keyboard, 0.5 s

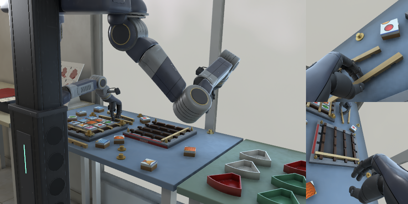R 218 318 1251, 0 100 0, -40 0 92, 18, tips 15 30 124, 24 64 126, 7 64 125, -10 40 66, -22 39 60. L -190 471 1618, 0 100 0, -54 0 -84, 9, tips 15 -34 125, 24 -58 125, 6 -57 126, -10 -41 66, -22 -39 59. Base. Camera 491, 1 23 97, 100 -2 0

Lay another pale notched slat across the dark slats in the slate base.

L> d1 r18 s1 x9 thumb 0 -2 0 index -1 2 0 middle 0 2 0 ring 0 0 -4 little 1 -1 -4
